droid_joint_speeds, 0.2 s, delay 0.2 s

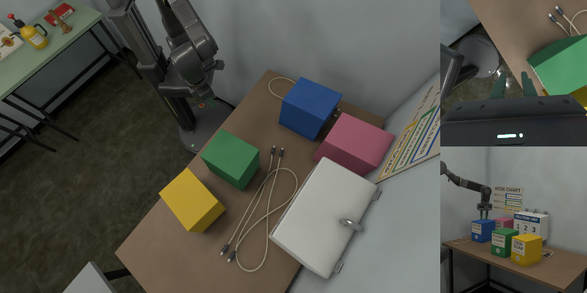R joints 54 21 85 9 75 -91, 291 -373 312, 12 9 -99, 57 -82 -1, 30. Torso joints 488. Base. Camera 508 -836 946, -21 39 -90, 97 15 -17

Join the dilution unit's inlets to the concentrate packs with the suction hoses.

[-0.18, 0.47, -0.35, 0.14, -0.03, -0.46, 0.73, 0.000, 0.000, 0.000, 0.00]
